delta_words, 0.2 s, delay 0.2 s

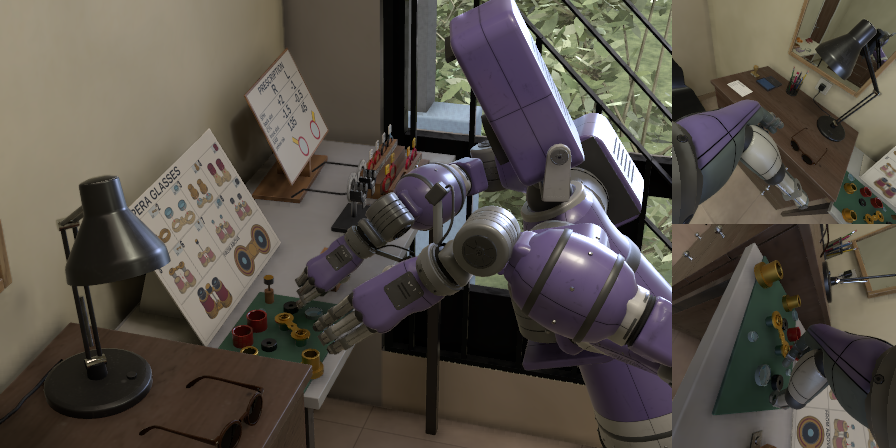R -72 1123 1788, -43 80 41, -69 0 -72, 27, tips 15 18 125, 15 75 125, 6 44 74, -10 40 66. L 11 786 1226, -30 67 68, 81 -20 56, 96, tips 15 12 123, 21 -106 124, 4 -106 125, -13 -107 122. Base. Camera 1169, -1 48 88, 100 2 0

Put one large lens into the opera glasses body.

R right 2 down 7 near 2 tipaway 0 open 1t500500500i501500500m500499500r500500501 B500500500
